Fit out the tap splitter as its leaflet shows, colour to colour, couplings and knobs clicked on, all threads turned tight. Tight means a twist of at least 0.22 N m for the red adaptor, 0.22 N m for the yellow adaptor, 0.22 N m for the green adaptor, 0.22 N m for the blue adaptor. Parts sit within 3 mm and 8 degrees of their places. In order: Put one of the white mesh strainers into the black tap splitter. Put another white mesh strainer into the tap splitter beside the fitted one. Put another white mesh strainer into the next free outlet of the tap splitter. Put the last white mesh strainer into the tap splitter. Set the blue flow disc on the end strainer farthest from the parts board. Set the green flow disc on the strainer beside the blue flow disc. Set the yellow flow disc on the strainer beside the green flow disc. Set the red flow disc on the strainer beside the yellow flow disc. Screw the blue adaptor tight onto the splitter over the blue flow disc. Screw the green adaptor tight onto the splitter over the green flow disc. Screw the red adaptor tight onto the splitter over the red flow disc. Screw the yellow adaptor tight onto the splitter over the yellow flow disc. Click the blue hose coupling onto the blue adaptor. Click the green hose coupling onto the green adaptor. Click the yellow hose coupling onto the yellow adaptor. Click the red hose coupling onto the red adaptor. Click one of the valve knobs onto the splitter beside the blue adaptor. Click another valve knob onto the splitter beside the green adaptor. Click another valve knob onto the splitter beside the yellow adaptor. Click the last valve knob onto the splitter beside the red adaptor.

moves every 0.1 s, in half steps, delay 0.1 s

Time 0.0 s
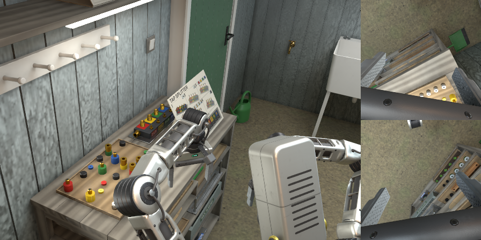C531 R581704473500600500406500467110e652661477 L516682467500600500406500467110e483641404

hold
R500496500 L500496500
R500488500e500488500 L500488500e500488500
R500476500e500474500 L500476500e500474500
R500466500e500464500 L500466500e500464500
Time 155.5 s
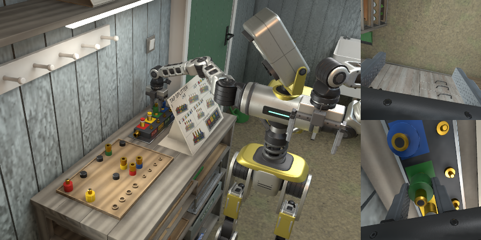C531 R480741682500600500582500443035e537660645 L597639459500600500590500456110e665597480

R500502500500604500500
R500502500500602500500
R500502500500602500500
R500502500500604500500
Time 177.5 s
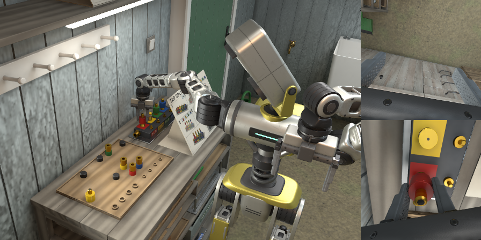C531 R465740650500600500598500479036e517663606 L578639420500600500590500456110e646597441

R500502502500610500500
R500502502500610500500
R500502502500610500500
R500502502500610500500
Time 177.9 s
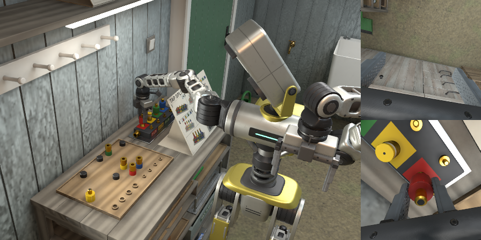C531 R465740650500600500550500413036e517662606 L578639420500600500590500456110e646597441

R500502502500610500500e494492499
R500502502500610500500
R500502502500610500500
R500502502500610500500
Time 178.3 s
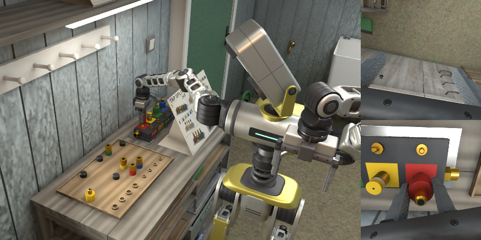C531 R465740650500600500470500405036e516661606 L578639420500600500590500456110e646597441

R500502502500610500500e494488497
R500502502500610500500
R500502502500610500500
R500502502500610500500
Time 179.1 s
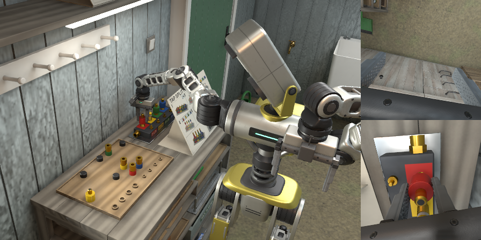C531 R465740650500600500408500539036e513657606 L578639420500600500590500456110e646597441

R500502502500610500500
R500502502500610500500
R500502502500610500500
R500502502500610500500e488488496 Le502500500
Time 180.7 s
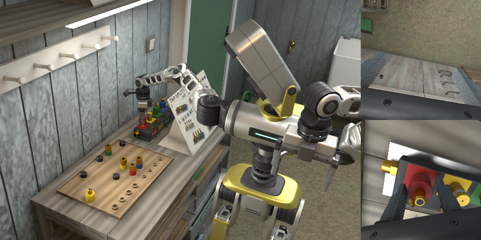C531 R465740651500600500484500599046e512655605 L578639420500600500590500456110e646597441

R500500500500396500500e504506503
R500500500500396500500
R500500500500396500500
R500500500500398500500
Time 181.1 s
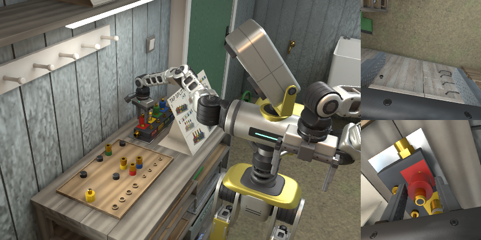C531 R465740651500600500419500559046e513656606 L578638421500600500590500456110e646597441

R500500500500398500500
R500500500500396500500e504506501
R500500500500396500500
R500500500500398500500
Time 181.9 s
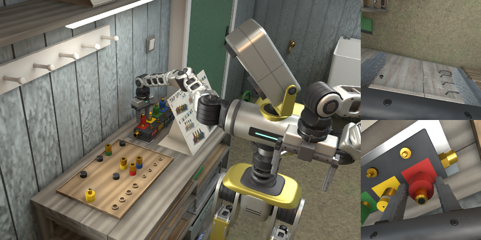C531 R465740651500600500441500419046e515660606 L578638421500600500590500456110e646597441

R500500500500398500500
R500500500500396500500e502498498
R500500500500396500500
R500500500500396500500
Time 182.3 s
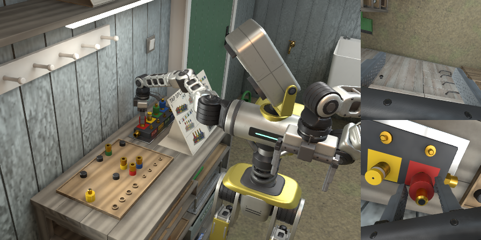C531 R465740651500600500515500401046e516661606 L578639421500600500590500456110e646597441

R500500500500398500500
R500500500502398500500
R500500500500396500500
R500500500500404500500
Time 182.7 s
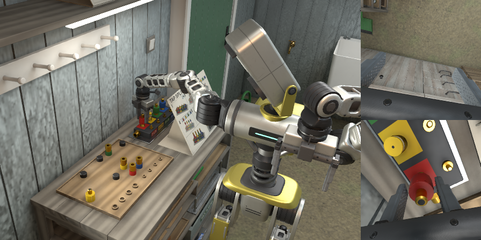C531 R465740651500600500580500440046e517663606 L578638421500600500590500456110e646597441

R498502500500440500500
R500500500
Re498490500
R500500500500500500481
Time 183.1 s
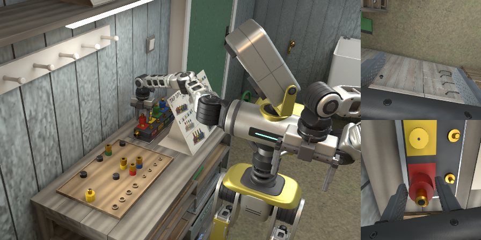C531 R464740650500600500596500473046e517664606 L578638421500600500590500456110e646597441

hold
hold
hold
R500500500500508500500
R500500500500544500500
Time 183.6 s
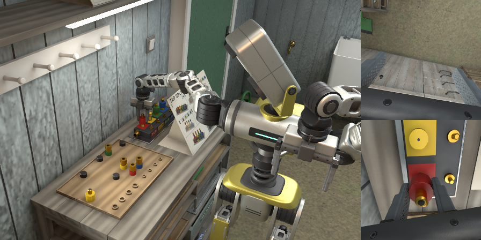C531 R465740651500600500596500473036e517663606 L578638421500600500590500456110e646597441

R500500500500582500500
R498500500500600500500
R498500500500602500500
R498500500500602500500e498490498
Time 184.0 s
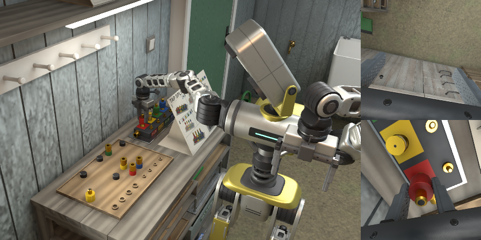C531 R465740651500600500570499429036e517663606 L578639421500600500590500456110e646597441

R498500500500604500500
R498500502500604500500
R498500502500604500500
R498500502500604500500
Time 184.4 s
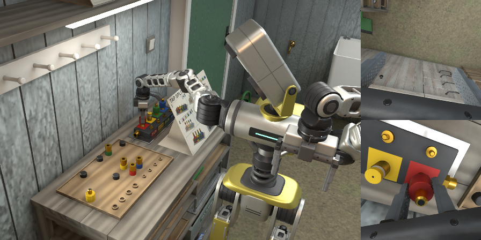C531 R465740650500600499500499400036e516661606 L578639420500600500590500456110e646597441

R498500502500604500500e492488499
R498500502500604500500
R498500502500602500500
R497500504500602500500
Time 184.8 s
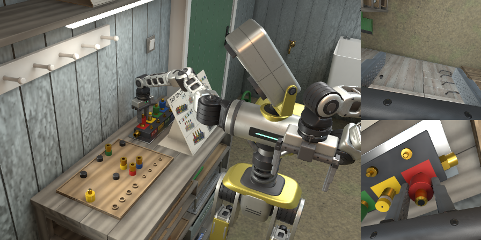C531 R465740650500600500429500429036e515659606 L578639420500600500590500456110e646597441

R499500504500604500500
R499500504500604500500
R499500504500604500500e492492499
R499500504500604500500
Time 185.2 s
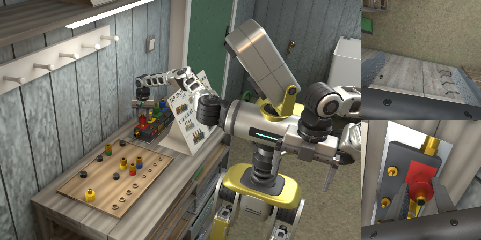C531 R465741650500600500400500499036e515659606 L578639420500600500590500456110e646597441

R499500504500604500500
R501500504500604500500e488490496 Le500502500
R501500504500604500500
R502500502500604500500
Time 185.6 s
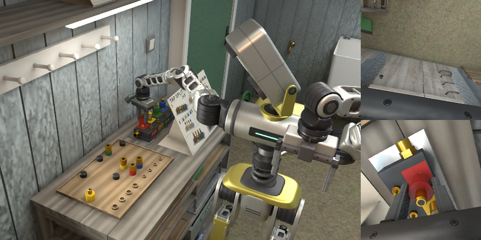C531 R464741650500600500429500570036e513656606 L578639420500600500590500456110e646597441

R502500502500604500500
R502500502500604500500
R502500502500596500500
R502500502500560500500
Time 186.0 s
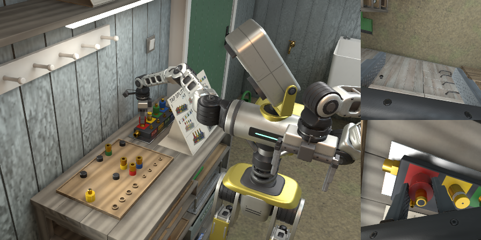C531 R464741650500600500499500600036e512655605 L578639420500600500590500456110e646597441

hold
hold
hold
R502500500500500500510
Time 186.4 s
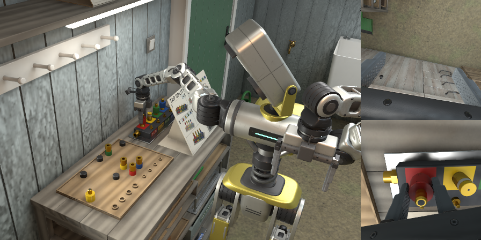C531 R464741650500600500526500597036e511654605 L578639420500600500590500456110e646597441

hold
hold
R498500500
R498500500500476500500
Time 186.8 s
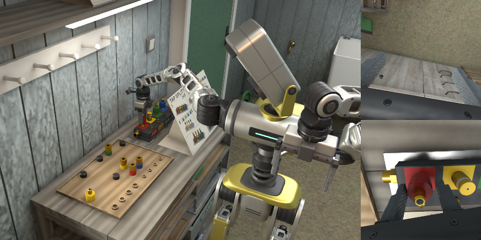C531 R465741651500600500526500597046e511654605 L578638421500600500590500456110e646597441

R498500500500434500500e496500499
R500500500498406500500
R500500500500398500500
R500500500500398500500
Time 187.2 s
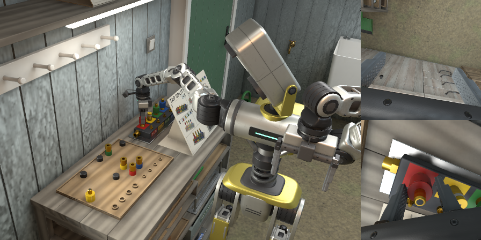C531 R464741651500600500475500597046e511655605 L578638421500600500590500456110e646597441

R500500500500398500500
R500500500500396500500
R500500498500396500500
R500500500500398500500
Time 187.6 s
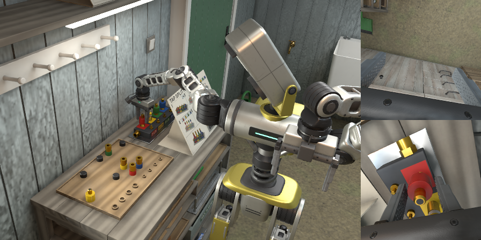C531 R464741651500600500414500551046e513657606 L578639421500600500590500456110e646597441

R500500500500398500500e504506501
R500500500500396500500
R502500500500396500500
R500500500500398500500e502504500
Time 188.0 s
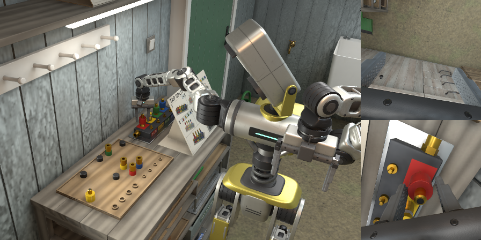C531 R464741651500600500403500475046e515659606 L578639420500600500590500456110e646597441

R500500500500398500500
R500500500500396500500
R500500500500396500500
R500500500500396500500
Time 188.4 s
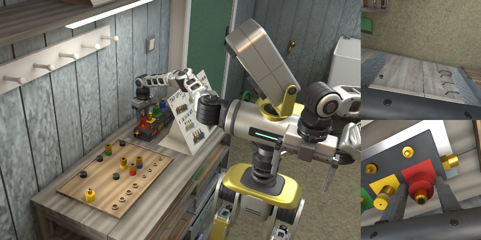C531 R465741651500600500441499420046e516660606 L578638421500600500590500456110e646597441

R500500500500398500500e500500500
R500500500500398500500
R500500500500396500500
R500500500500396500500
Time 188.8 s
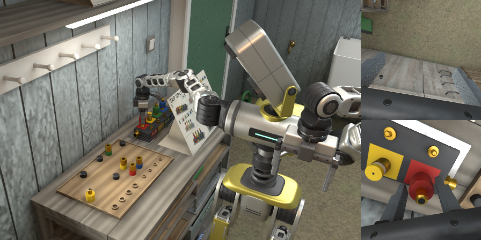C531 R464740650500600499524499403046e516661606 L578639420500600500590500456110e646597441

R500500500500398500500
R500500500502398500500e502502502
R500502500500396500500
R500500500500420500500
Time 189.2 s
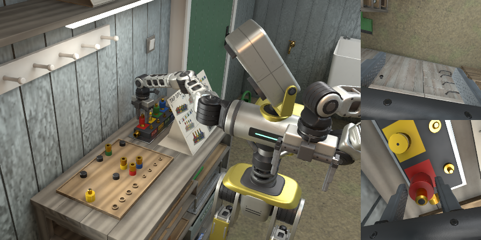C531 R465740651500600500585500448046e517663606 L578638421500600500590500456110e646597441

R498500500500462500500
hold
hold
R500500500500500500481
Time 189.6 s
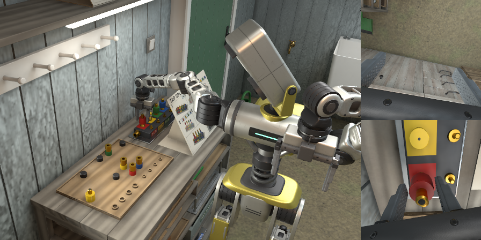C531 R464741651500600500596500473046e517664606 L578639421500600500590500456110e646597441

hold
hold
hold
R500500500500524502500
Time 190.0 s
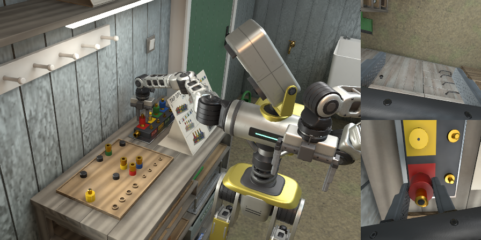C531 R465741651501600500596499473036e517664606 L578639420500600500590500456110e646597441

R500500500500566502500
R498500500500594500500e494488499
R498500500500602500500
R498500500500602500500
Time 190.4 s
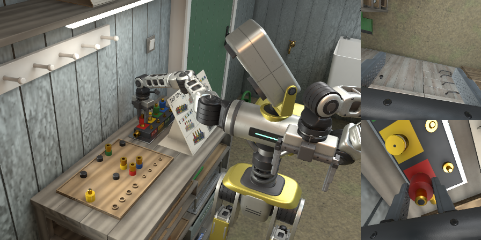C531 R465741650500600499570499429036e516663606 L578639420500600500590500456110e646597441

R498500502500602500500
R498500502500604500500
R498500502500604500500
R498500502500604500500e494490499
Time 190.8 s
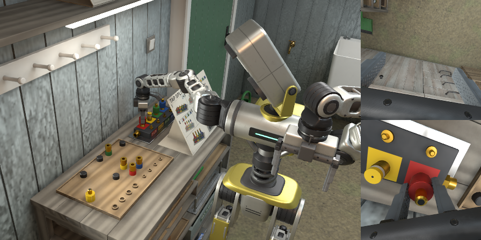C531 R465741650500600499500499400035e516662606 L578639420500600500590500456110e646597441

R498500502500604500500
R498500502500604500500
R498500502500604500500
R498500502500602500500
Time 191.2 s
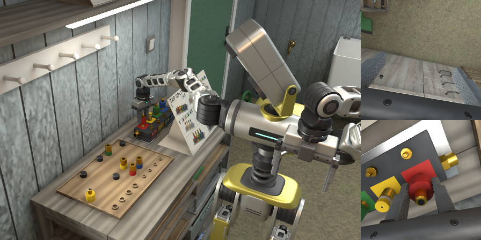C531 R465741650500600500429500429035e516660606 L578639420500600500590500456110e646597441

R498500502500602500500e490488498
R500500502500604500500
R499500504500604500500
R499500504500604500500
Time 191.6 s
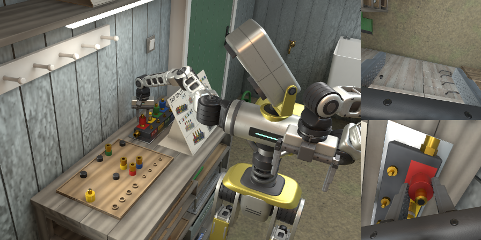C531 R465741650500600500401500490036e515658606 L578639420500600500590500456110e646597441

R500500502500604500500
R500500502500604500500
R500500502500604500500e488490498
R500500502500604500500
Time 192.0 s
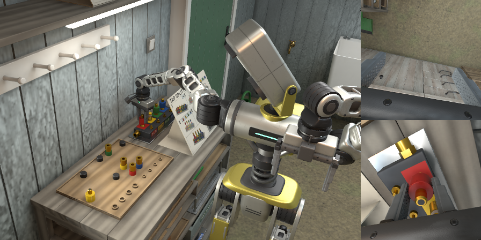C531 R464741650500600500429500570036e514657606 L578638420500600500590500456110e646597441

R500500502500602500500
R500500502500602500500
R500500502500604500500
R500500502500580500500
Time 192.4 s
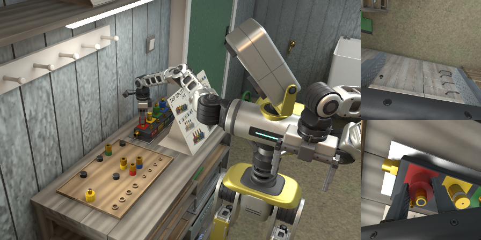C531 R464741650500600500499500600036e512655605 L578639420500600500590500456110e646596441

R500500502500538500500e492494497 Le500502500
hold
hold
hold
